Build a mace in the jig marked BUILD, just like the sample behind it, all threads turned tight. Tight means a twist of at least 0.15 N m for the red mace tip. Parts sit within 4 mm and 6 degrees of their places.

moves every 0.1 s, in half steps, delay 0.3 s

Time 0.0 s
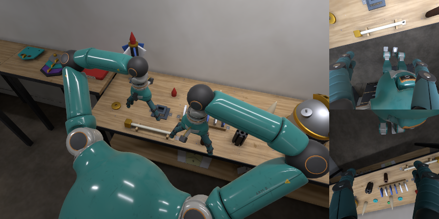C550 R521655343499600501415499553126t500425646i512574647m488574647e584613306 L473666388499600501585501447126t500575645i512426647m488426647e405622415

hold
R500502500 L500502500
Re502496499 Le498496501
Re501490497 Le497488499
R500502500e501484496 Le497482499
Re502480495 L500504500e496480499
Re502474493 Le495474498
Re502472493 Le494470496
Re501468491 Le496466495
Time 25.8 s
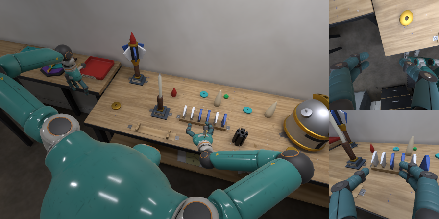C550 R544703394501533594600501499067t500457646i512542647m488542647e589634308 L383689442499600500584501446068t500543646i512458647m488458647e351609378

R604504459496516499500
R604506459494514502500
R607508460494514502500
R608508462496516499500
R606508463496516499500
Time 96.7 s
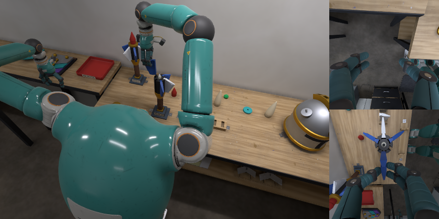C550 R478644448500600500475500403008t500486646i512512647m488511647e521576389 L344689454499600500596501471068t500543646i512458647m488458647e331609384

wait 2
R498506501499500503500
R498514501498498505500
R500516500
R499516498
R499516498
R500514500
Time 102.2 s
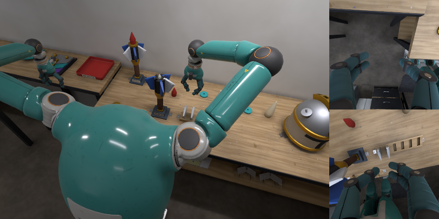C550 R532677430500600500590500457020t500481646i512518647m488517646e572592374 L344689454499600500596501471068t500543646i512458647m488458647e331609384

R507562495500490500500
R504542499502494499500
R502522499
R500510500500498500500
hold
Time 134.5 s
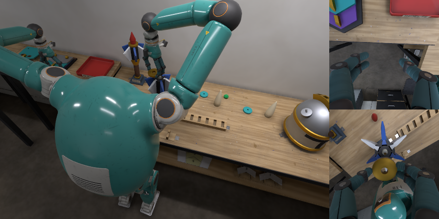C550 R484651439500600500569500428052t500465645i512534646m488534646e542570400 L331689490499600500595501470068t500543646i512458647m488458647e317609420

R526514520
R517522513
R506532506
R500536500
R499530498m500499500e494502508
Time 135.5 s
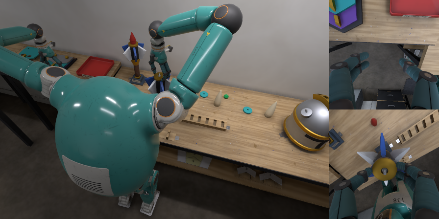C550 R490661444501600501569500428052t500465645i512534646m488534646e545575403 L331689490499600500595501470068t500543646i512458647m488458647e317609420

Rm500503500
hold
hold
hold
R501482502
R501462502t500504500i500496500m500496500
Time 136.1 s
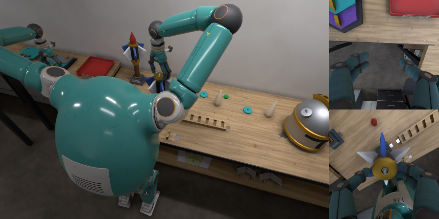C550 R490661444501600501569500428063t500459645i512539646m488539646e545575403 L331689490499600500595501470068t500543646i512458647m488458647e317609420

R501442502500498500500t500505500i500495500m500495500
R501430502500496500500t500505500
R504416511500488500500t500505500i500495500m500495500
R512406521500478500500t500505500i500495500m500495500e496486482
R518418532500468500500t500503500i500498500m500498500
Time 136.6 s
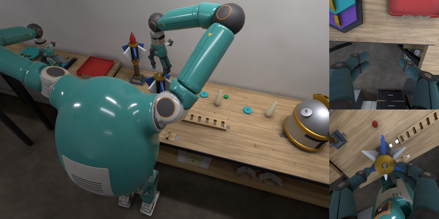C550 R490651445500600501570500428056t500463645i512536646m488536646e545573400 L331689490499600500595501470068t500543646i512458647m488458647e317609420

R521440541500460500500t500511498i500492499m500492499
R527472548498456501500t500504500i500497500m500497500
R529500551498454501500t500510498i500492499m500492499
R531530557498450501500t500495501i500502501m500502501
R533556558500446500500e507536538
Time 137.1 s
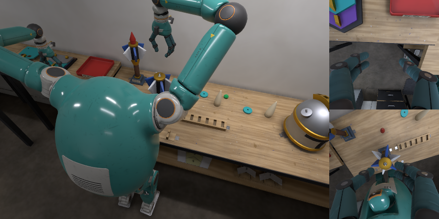C550 R495631452500600501587501450040t500472645i512529646m488529646e546571398 L331689490499600500595501470068t500543646i512458647m488458647e317609420

R532578554500450500500
R528590549500454500500
R524598544501458502500m500501500
R522602539501464502500
R518602534502468499500e505550532
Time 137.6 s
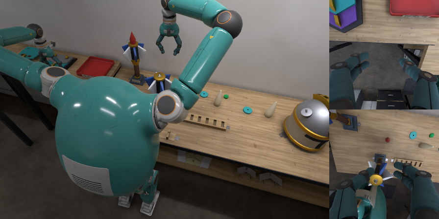C550 R503644467500600500600500495044t500469645i512530647m488530647e548581407 L331689490499600500595501470068t500543646i512458647m488458647e317609420

R517604530502470499500e502548529
R513606525500474500500e502554529
R512606523501476502500e502558529
R512608521501478502500e499560528
R510606518500480500500e497560527
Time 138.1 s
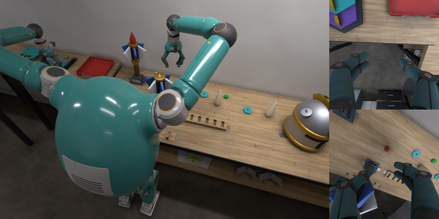C550 R509673477500600500596500527045t500468645i512530647m488530647e550596417 L331689490499600500595501470068t500543646i512458647m488458647e317609420

R507594513502484499500e495554521
R505584507502488499500e495548517
R504560505e496534512
R502544499500496500500e497526510
R500522500e499512504
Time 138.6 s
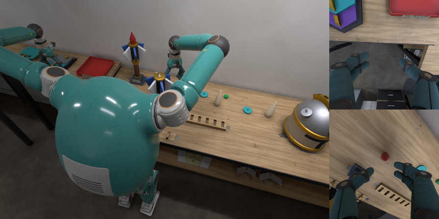C550 R512701482500600500590500544045t500468645i512530647m488530647e549613425 L331689490499600500595501470068t500543646i512458647m488458647e317609420

hold
R500502500
hold
hold
hold
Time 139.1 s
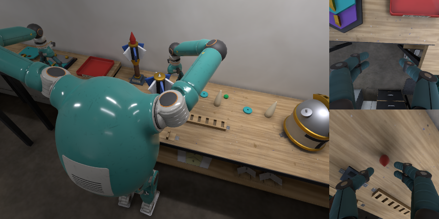C550 R512709483500600500588500547045t500468645i512530647m488530647e548618427 L331689490499600500595501470068t500543646i512458647m488458647e317609420

hold
R501518497
R503536497501498502500
R503552497
R501558497
R499564498
R499562498
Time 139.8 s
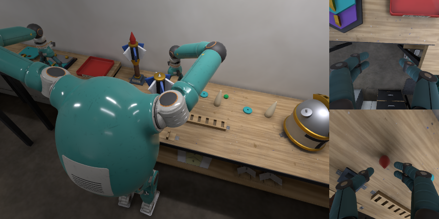C550 R513714483500600500588500547045t500468645i512530647m488530647e549621427 L331689490499600500595501470068t500543646i512458647m488458647e317609420

R500552500
R500538500500500500500
R500520500
R500506500
hold
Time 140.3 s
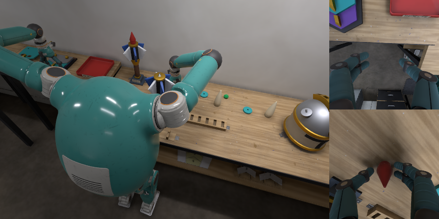C550 R513730482500600500588500547045t500468645i512530647m488530647e547631429 L331689490499600500595501470068t500543646i512458647m488458647e317609420

Rt500504500i500495500m500495500
Rt500505500
Rt500505500i500495500m500495500
Rt500505500i500495500m500495500
Rt500505500i500495500m500495500
Rt500505500i500495500m500495500
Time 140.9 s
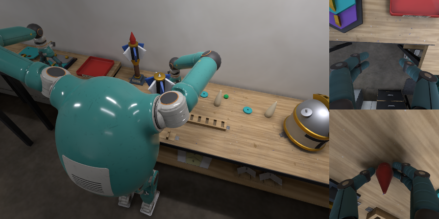C550 R513732482500600500588500547037t500472645i512526647m488526647e546633430 L331689490499600500595501470068t500543646i512458647m488458647e317609420

Rt500505500i500495500m500494500
Rt500499500i500495500m500499500
Rt500502499i500499499m500498499
Rt500505499i500498499m500496499
Rt500506498i500499499
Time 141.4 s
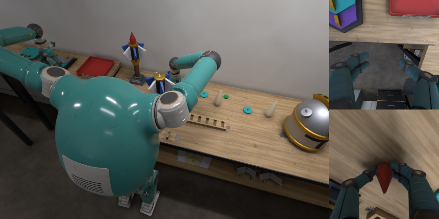C550 R513731482500600500588500547027t500477646i512520647m488522647e546633430 L331689490499600500595501470068t500543646i512458647m488458647e317609420

Rt500505499
Ri500498499m500496499
Ri500497499
hold
R500496500
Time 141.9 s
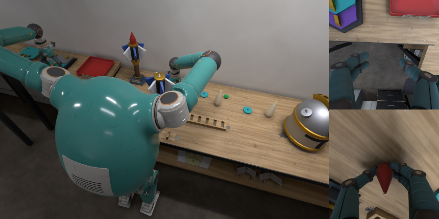C550 R513731482500600500588500547027t500477646i512520647m488522647e546633430 L331689490499600500595501470068t500543646i512458647m488458647e317609420

R500480500
R502460499
R512442492500494500500e516454486
R524428483500488500500
R538416470500482500500
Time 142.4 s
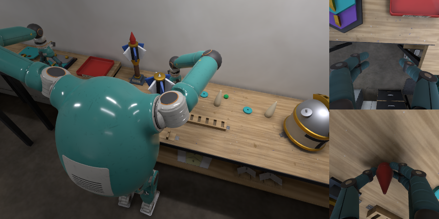C550 R513729482500600500588500547027t500477646i512520646m488522647e547632429 L331689490499600500595501470068t500543646i512458647m488458647e317609420

R547412460498478501500
R552406454498476501500
R550406450500474500500
R550406449500472500500e544444427
R545404448498470501500e537448425
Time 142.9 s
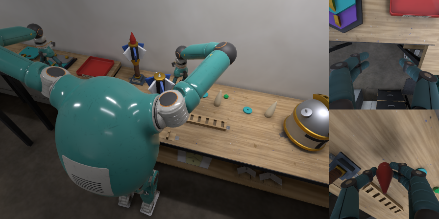C550 R522707475500600500580500560027t500477646i512520646m488522647e556617420 L331689490499600500595501470068t500543646i512458647m488458647e317609420

R541402447497466499500e533456425
R535400448497464499500e527462427
R524400447498462501500e518464432
R512396449498458501500e514470438
R493394451500452500500e505470449
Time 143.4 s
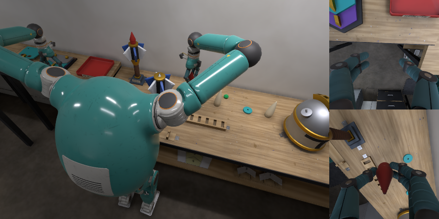C550 R534680460500600500559500581026t500477646i512520646m488522647e568603399 L331689490499600500595501470068t500543646i512458647m488458647e317609420

R474400456497448499500
R449408465497446499500
R427424475498446501500
R407442488498448501500
R396462499498450501500e456466556
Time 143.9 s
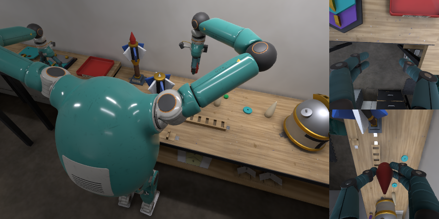C550 R532652446500600500518500598026t500477646i512520646m488522647e572594383 L331689490499600500595501470068t500543646i512458647m488458647e317609420

R393488508500456500500e450470562
R398508513501464502500e450480562
R421526511499472503500
R448534508501480502500
R476540504501490502500
